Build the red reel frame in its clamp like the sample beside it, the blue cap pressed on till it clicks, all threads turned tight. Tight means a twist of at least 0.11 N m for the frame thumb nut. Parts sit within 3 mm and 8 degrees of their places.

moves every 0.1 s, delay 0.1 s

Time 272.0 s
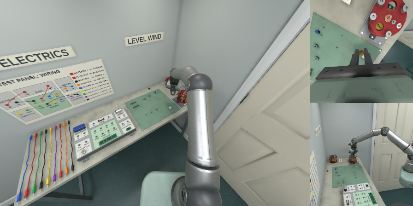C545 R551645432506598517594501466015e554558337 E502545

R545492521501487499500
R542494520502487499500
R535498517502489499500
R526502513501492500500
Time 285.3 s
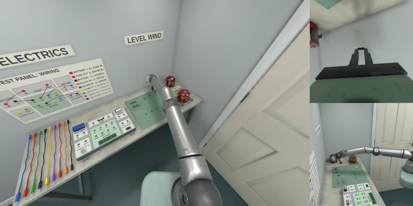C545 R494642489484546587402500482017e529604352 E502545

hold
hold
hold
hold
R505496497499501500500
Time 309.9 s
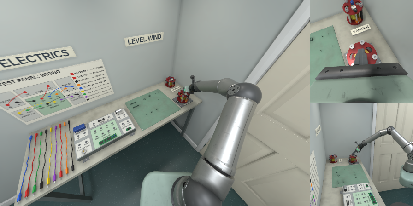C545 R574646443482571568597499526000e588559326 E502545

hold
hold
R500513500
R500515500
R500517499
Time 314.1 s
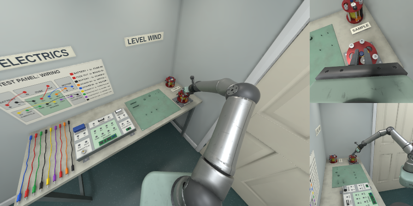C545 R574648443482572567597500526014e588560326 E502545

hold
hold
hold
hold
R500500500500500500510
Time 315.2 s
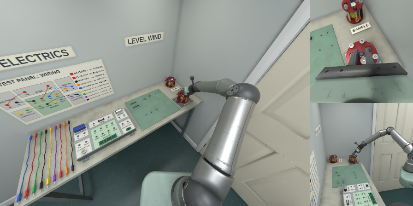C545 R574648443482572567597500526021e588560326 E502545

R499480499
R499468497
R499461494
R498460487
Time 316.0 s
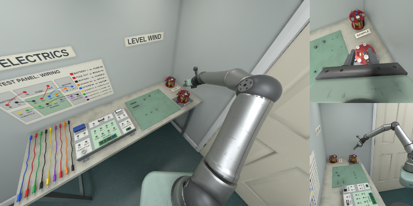C545 R573625435482572567597500526054e584544314 E502545

R497493486
R498498494
R500500498
hold
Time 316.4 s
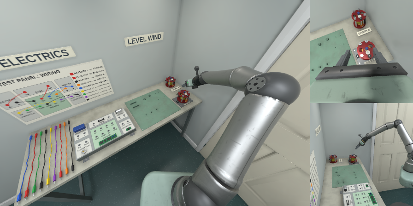C545 R572621428483572567597500525070e583539308 E502545

hold
hold
hold
hold
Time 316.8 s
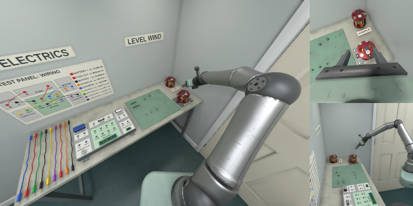C545 R572621428482572567597500525070e584539308 E502545

hold
hold
hold
hold
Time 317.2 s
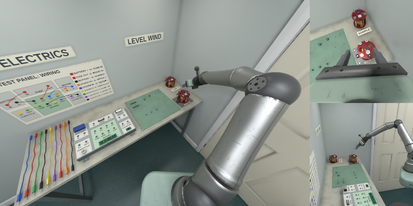C545 R572621428482572567597500526070e584539308 E502545

done
